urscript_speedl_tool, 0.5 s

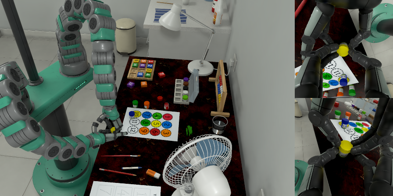R -178 1054 926, 61 38 69, 79 -30 -53, 55, tips 0 -19 146, 12 90 139, -12 17 147. L -176 1033 930, 4 100 -3, -77 5 64, 21, tips 0 19 144, 12 -19 145, -12 -20 145. Camera 1826, 0 67 75, 100 0 0

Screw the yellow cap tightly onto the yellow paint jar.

speedl(in_tool([0.000, 0.000, 0.000, 0.00, 0.00, 0.00]), a=5) # right
rq_move(174) # right
set_thumb([0.000, -0.017, 0.004]) # right
set_index([0.000, 0.000, 0.000]) # right
set_middle([0.000, 0.016, 0.006]) # right
speedl(in_tool([-0.004, -0.002, 0.001, 0.01, 0.10, 1.90]), a=5) # left
rq_move(243) # left
set_thumb([0.000, 0.000, 0.000]) # left
set_index([0.000, 0.000, 0.000]) # left
set_middle([0.000, 0.000, 0.000]) # left
